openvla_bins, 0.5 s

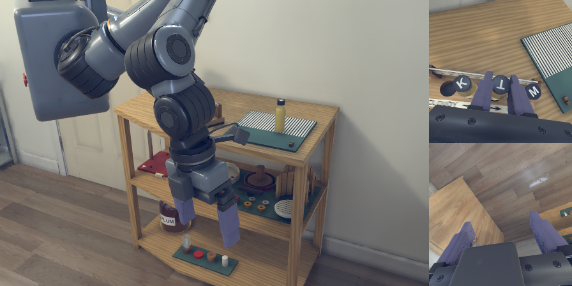R -11 135 697, 15 88 45, -70 -22 68, 94. L -64 -236 1659, 61 48 63, 51 37 -78, 27. Base. Camera 659, -2 -90 -44

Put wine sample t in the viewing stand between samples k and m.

128 128 128 128 128 128 255 128 133 131 128 128 128 0 128 128 128
